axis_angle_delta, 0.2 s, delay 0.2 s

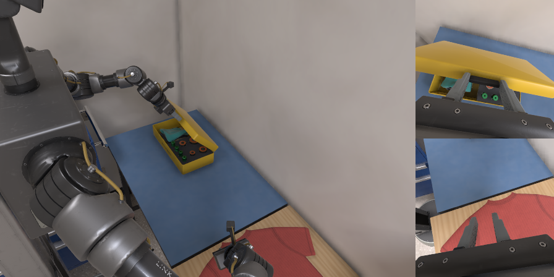R 435 -276 156, 24 57 -79, 97 -17 17, 30. L 583 387 226, 57 0 -82, 0 -100 0, 60. Base. Camera 88 -672 1072, 41 64 -65, 85 -52 3

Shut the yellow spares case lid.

right position: 0.0 0.0 0.0
left position: -2.9 0.0 -2.7; rotation: -0.10 -0.99 0.01 2.0; gripper: 5.6
base: 0.0 0.0 0.0
